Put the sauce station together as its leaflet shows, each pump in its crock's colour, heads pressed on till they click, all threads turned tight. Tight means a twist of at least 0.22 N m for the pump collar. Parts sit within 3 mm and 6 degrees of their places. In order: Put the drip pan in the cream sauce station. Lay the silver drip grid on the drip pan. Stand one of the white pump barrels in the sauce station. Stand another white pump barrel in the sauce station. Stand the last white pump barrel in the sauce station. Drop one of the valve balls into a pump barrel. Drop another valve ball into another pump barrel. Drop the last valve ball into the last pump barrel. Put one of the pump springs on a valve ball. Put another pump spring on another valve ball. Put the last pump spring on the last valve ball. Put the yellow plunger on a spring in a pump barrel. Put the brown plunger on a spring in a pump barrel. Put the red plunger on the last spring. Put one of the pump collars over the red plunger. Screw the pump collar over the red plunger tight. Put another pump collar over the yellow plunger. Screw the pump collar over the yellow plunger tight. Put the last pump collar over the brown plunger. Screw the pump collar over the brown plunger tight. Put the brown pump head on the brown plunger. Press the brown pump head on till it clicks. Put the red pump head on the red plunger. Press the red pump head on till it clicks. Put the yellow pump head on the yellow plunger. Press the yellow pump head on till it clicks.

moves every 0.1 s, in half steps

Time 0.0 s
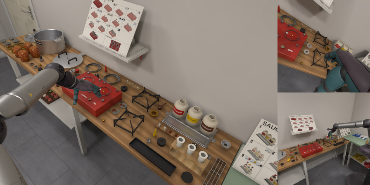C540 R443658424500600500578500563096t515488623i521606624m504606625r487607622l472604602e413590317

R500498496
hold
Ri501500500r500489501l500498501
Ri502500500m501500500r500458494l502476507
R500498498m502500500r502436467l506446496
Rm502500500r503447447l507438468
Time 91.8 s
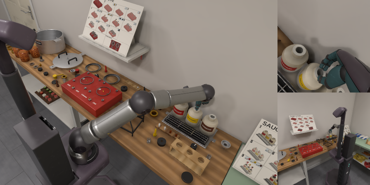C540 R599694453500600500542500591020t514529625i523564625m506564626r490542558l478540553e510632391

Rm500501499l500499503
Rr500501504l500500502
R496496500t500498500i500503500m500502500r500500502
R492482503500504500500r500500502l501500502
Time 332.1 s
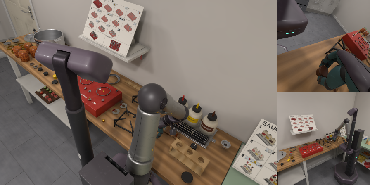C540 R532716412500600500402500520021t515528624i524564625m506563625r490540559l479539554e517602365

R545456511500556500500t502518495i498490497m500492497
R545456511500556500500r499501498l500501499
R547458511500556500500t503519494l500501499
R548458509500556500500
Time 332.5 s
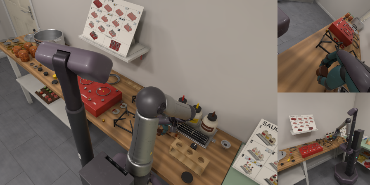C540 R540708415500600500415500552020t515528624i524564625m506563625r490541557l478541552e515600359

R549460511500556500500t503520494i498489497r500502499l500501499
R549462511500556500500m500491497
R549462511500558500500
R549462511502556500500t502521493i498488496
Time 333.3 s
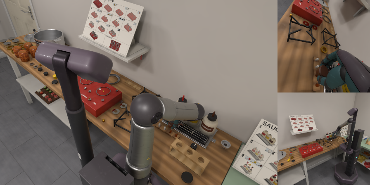C540 R556696419499600500461499592020t516528624i524564625m506563625r490543556l478542551e511599349

R551466511500556500500
R551466513500556498500
R553466514500556498500
R553466514500556498500
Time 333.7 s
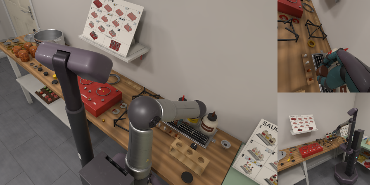C540 R564691421500600500490500600020t516528624i524564625m506563625r490543556l478542551e510599346

R553468512500556500500
R553468512500558500500
R553468514500558500500
R553468514500556500500
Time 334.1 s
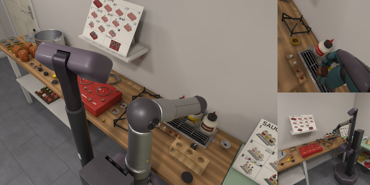C540 R572687423499600500517500598020t516528624i524564625m506563625r490543556l478542551e509599344

R553470514502556500500
R553470514502556498500
R555470514500556498500
R555470514500556498500
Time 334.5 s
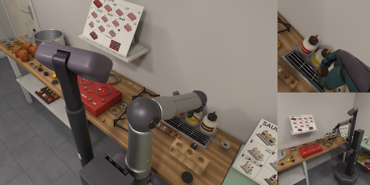C540 R580682426500600500546500589020t516528624i524564625m506563625r490543556l478542551e509599345

R555472514500558500500
R555472514502558500500
R557472514502558500500
R557474514500558500500e507504551
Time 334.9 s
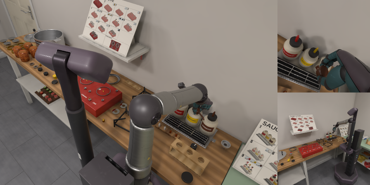C540 R589678428500600500571500571020t516528624i524564625m506563625r490543556l478542551e511599349

R557474514500558500500e504506558
R555476514500556500500
R555476514500556498500
R557478514500556498500
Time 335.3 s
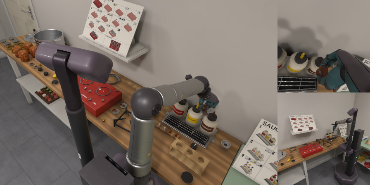C540 R599674431499600500591500542020t516528624i524564625m506563625r490543556l478542551e512600359

R559480514500558498500
R559482514500558500500
R559486514500558500500
R559490514500556500500
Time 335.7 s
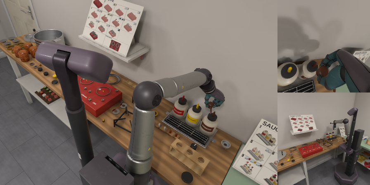C540 R608671434500600500599500512020t516528624i524564625m506563625r490543556l478542551e513604372

R559498514500556500500
R553506512500554500500
R542514509500546500500
R528520506500538500500
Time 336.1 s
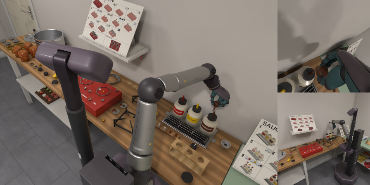C540 R617672436499600500599501483020t516528624i524564625m506563625r490543556l478542551e518610386

R514516501
R506510498
hold
R500500498500502500500
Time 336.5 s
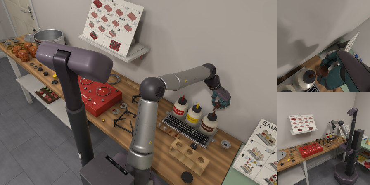C540 R619674437500600500596500473020t516528624i524564625m506563625r490543556l478542551e519613390

R500500498
hold
hold
R498510498500500498500
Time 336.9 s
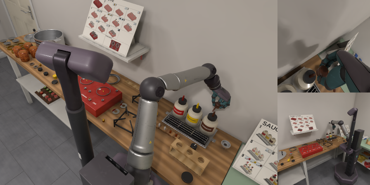C540 R619674437500600500596500472020t516528624i524564625m506563625r490543556l478542551e519613390

R498522498498502496500
R498536498
R500542498
R500540496
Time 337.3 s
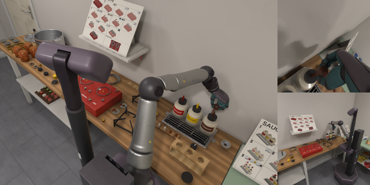C540 R618678437501600499596499472020t516528624i524564625m506563625r490543556l478542551e518614392

R500532496
R500524496
R500516498
R500514498
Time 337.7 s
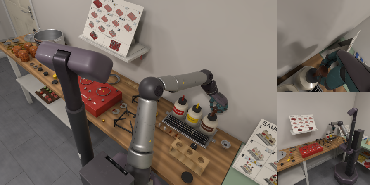C540 R618683437501600499596498471020t516528624i524564625m506563625r490543556l478542551e518615393

R500512498
R500512498
R500510498t501521493m500492497
R500510498
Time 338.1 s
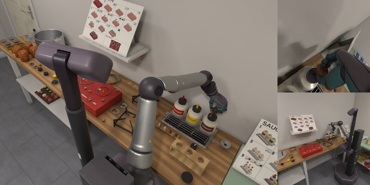C540 R619684437502600499596498472020t515529624i524564625m506563624r490543556l478542551e518615393

hold
hold
hold
R498510498500500500500
